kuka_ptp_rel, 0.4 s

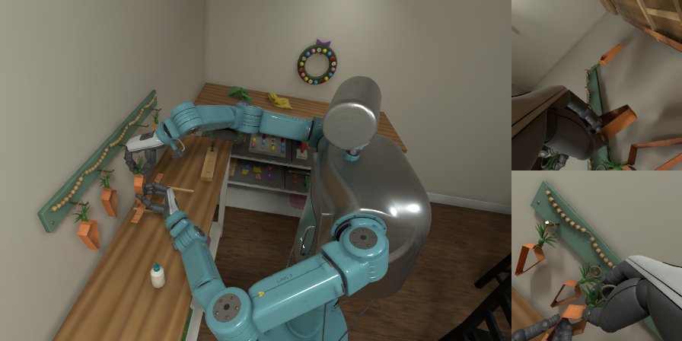R joints 103 4 -70 68 45 -82 54, 670 12 280, 17 1 -99, 98 8 17, 2, tips 16 37 124, 22 55 125, 4 53 125. L joints 79 30 -93 91 -67 -34 58, 673 22 191, 100 -7 5, 8 96 -26, 0, tips 15 -43 123, 21 -52 124, 4 -54 124. Torso joints 232. Base. Camera 362 623 825, -3 -79 -62, -99 -8 14

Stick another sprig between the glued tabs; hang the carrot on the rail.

R: PTP_REL {A1 0.68, A2 -1.29, A3 -0.80, A4 -1.22, A5 -0.53, A6 -0.90, A7 -0.75}
R: GRIP(0.0)
